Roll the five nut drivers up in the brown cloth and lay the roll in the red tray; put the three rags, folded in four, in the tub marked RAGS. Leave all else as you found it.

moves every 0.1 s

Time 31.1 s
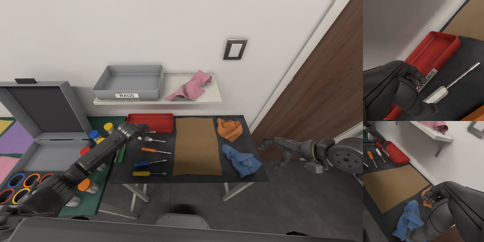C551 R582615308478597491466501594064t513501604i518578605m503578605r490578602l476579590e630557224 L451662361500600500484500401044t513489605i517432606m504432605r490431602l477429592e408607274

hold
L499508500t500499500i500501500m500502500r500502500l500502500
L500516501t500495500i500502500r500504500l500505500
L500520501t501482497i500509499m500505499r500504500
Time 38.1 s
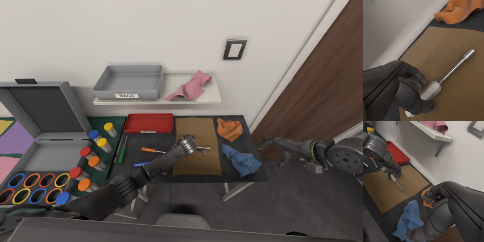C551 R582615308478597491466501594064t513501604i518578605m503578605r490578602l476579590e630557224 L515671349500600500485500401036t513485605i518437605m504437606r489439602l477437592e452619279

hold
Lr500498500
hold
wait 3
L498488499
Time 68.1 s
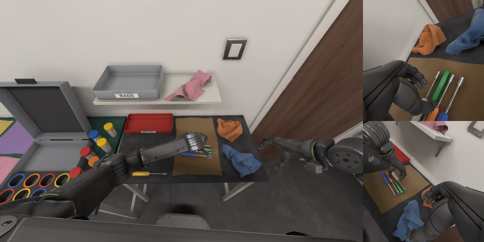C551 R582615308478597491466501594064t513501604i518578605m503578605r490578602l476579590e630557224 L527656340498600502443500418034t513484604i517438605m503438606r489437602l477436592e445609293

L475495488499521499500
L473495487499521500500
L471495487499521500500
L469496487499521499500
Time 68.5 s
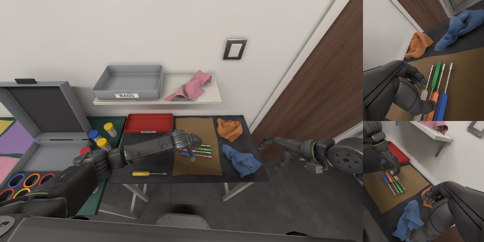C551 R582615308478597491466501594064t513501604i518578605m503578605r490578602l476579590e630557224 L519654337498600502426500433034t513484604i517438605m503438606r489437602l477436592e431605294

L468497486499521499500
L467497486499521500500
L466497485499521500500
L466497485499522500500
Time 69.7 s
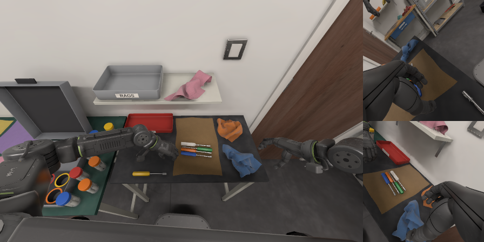C551 R582615308478597491466501594064t513501604i518578605m503578605r490578602l476579590e630557224 L486652322500600501400500509034t513484604i517438605m503438606r489437602l477436592e402586292

L479500492500521500500e494491501
L480500492501521501500
L479501492501521502500
L480501492501521502500
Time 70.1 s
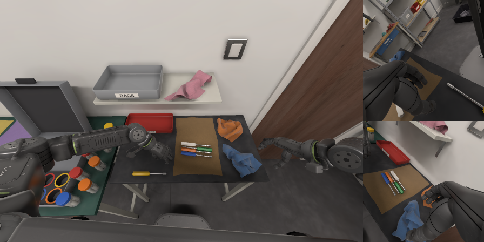C551 R582615308478597491466501594064t513501604i518578605m503578605r490578602l476579590e630557224 L478652320499600502406498535034t513484604i517438605m503438606r489437602l477436592e400583292

L480502492501521501500
L480502492502521501500
L479503492502521502500
L479503492502521502500
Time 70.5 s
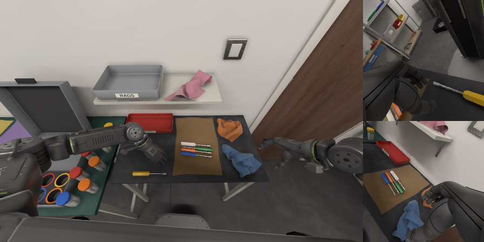C551 R582615308478597491466501594064t513501604i518578605m503578605r490578602l476579590e630557224 L471653317499600505419496558034t513484604i517438605m503438606r489437602l477436592e399582291

L480504492501521502500
L481504492501521502500
L481504492501521502500
L482504493502520501500
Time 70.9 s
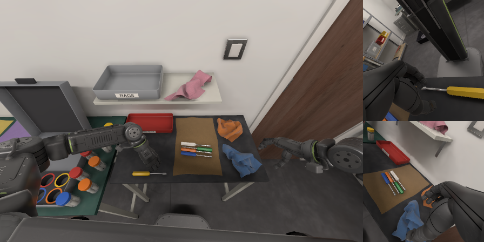C551 R582615308478597491466501594064t513501604i518578605m503578605r490578602l476579590e630557224 L464655315498600507437493577034t513484604i517438605m503438606r489437602l477436592e398582291

L482505493502520501500
L483506493502521501500e502493506
L484506494501521502500e503489510
L485506494501521502500e504487512
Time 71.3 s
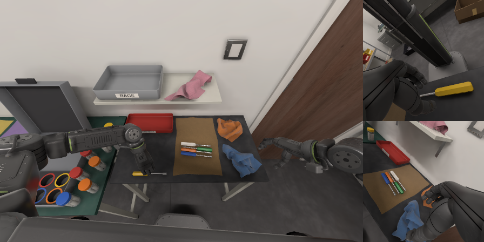C551 R582615308478597491466501594064t513501604i518578605m503578605r490578602l476579590e630557224 L458657313499600510459491591034t513484604i517438605m503438606r489437602l477436592e398579293

L486507495501521502500e505490511
L487507495502521502500e506490511
L489507496502521501500e507490512
L490507496502521501500e508491512
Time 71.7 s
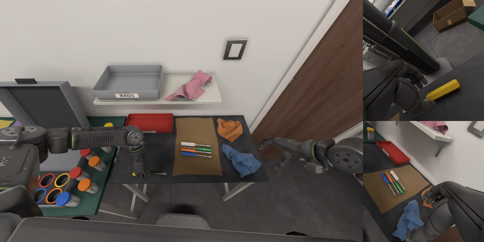C551 R582615308478597491466501594064t513501604i518578605m503578605r490578602l476579590e630557224 L454660311501599512485488598034t513484604i517438605m503438606r489437602l477436592e400576296

L492507496502521501500e510491513
L494508497502520502500e512491514
L496508498501519502500e514492515
L497509498501517502500e513497512
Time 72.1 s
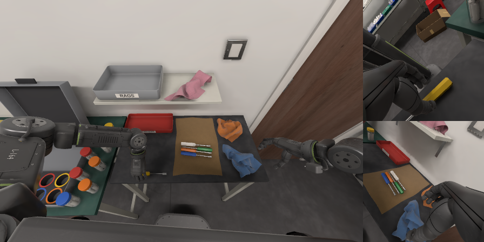C551 R582615308478597491466501594064t513501604i518578605m503578605r490578602l476579590e630557224 L452663311502599514510486599034t513484604i517438605m503438606r489437602l477436592e404573301

L498512499501511501500e510502507
L498515499
L499518499
L499518499
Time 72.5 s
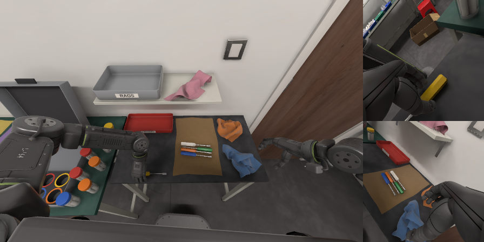C551 R582615308478597491466501594064t513501604i518578605m503578605r490578602l476579590e630557224 L452669311502599514517486598034t513484604i517438605m503438606r489437602l477436592e407574303

L500513499
hold
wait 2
Lt500497500i500502500m500503500r500503500l500501500
Lt500495500i500504500m500506500r500505500l500503500
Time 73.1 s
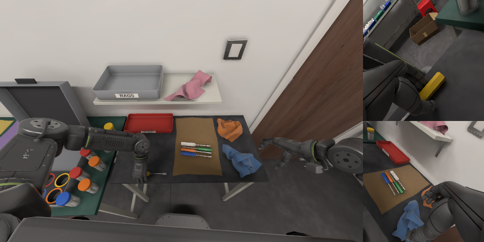C551 R582615308478597491466501594064t513501604i518578605m503578605r490578602l476579590e630557224 L452671311502599514516486598033t513484604i517438605m503438606r489438602l477436592e408577303

Lt500495500
Lt500495500i500504500m500506500r500505500l500504500
Lt500496500i500504500m500506500r500505500l500504500
Lt500496500i500504500m500506500r500505500l500504500
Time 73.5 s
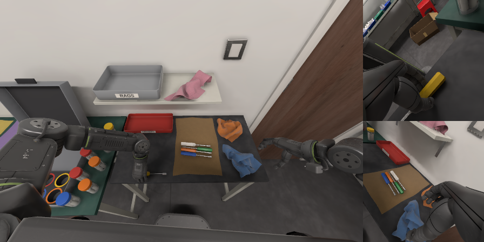C551 R582615308478597491466501594064t513501604i518578605m503578605r490578602l476579590e630557224 L452671311502599514516486598022t513478604i517442605m503445606r489443602l477439592e408577303

Lt500496500i501504500m500506499r500505500l500505500
Lt500501500i501504500m500501499r500505500l500506500
Lt500497499i500501500m500502499r500505500l500508500
Lt501489497i499503499m500503499
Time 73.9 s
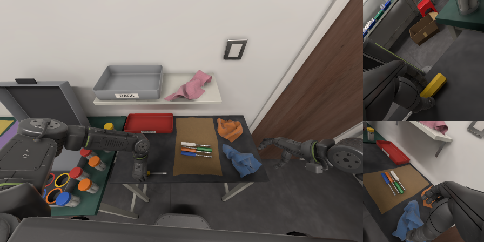C551 R582615308478597491466501594064t513501604i518578605m503578605r490578602l476579590e630557224 L452671311502599514516486598019t513478605i518446605m503448605r489450602l476447592e408577303

Lt501481494i499506498m500505498
Lt501481494i500508497m500506498r501503499
Li500509497
Lm501507497
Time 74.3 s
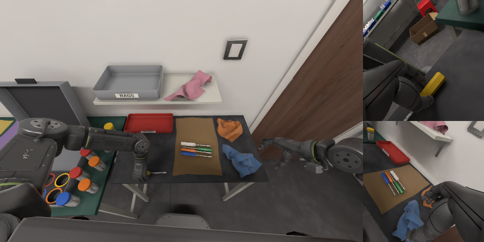C551 R582615308478597491466501594064t513501604i518578605m503578605r490578602l476579590e630557224 L452671311502599514516486598016t513475604i517446605m503448606r490451602l476451592e408577303

hold
hold
L501489499500497500500
L503478500500493500500
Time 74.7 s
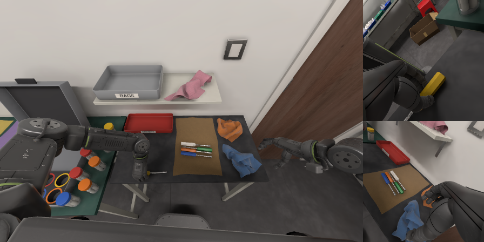C551 R582615308478597491466501594064t513501604i518578605m503578605r490578602l476579590e630557224 L452671310502599514516486598015t514475604i517446605m504448605r490451602l476451592e408576303

L505474500500490500500
L506478500499488500500
L508484501499485499500
L509488502499482499500
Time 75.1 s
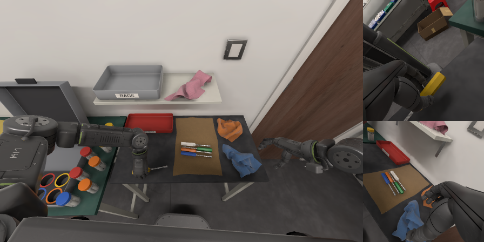C551 R582615308478597491466501594064t513501604i518578605m503578605r490578602l476579590e630557224 L454662311500599514501486599015t514475604i517446605m504448605r490452602l476451592e405573302

L510491503498480498500e497497499
L511492503498479498500
L513492504498479498500
L514492504498479498500
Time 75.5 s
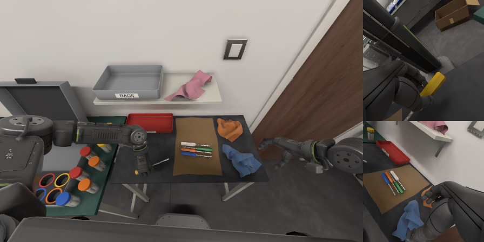C551 R582615308478597491466501594064t513501604i518578605m503578605r490578602l476579590e630557224 L459659312499599512476489596015t514475604i517446605m504448605r490452602l476451592e403572301

L515493505499479498500
L515494505499479499500
L516494506498479499500
L517494507498479498500
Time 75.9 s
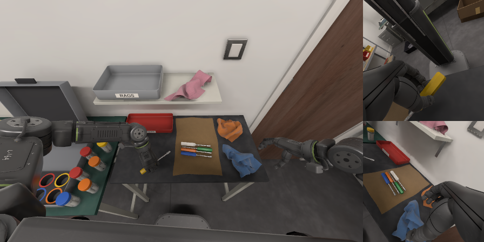C551 R582615308478597491466501594064t513501604i518578605m503578605r490578602l476579590e630557224 L464657314497600509451491587015t514475604i517446605m504448605r490452602l476451592e403572301

L518494507499479498500
L518494507499479498500e501500501
L519495507499479498500e502500502
L519496507499479498500e503500502
